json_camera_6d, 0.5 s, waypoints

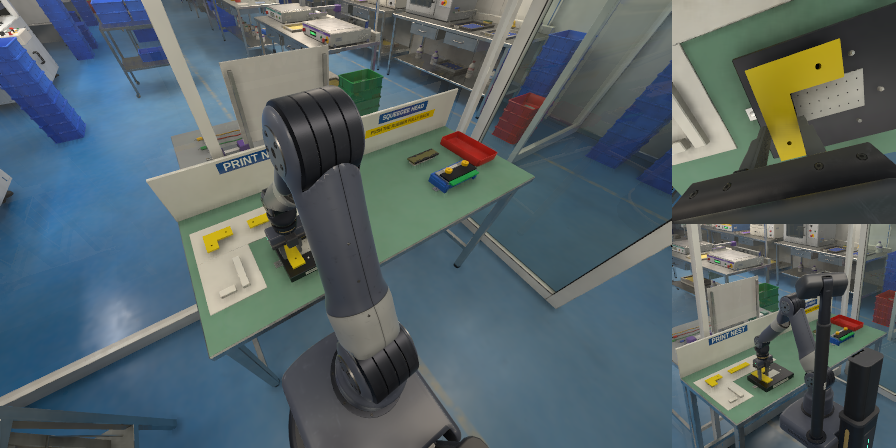R -139 85 762, 1 65 76, 86 -39 33, 40. Base. Camera 692, 0 -65 -76
{"arm": {"position": [-0.139, 0.085, 0.762], "rotation": [-0.514, -0.647, 0.563, 0.858, -0.393, 0.332], "gripper": 0.040}, "base": [0.000, 0.000, 0.000]}

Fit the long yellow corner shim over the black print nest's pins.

{"arm": {"position": [-0.141, 0.090, 0.768], "rotation": [-0.505, -0.654, 0.564, 0.863, -0.387, 0.324], "gripper": 0.031}, "base": [0.000, -0.001, 0.000]}
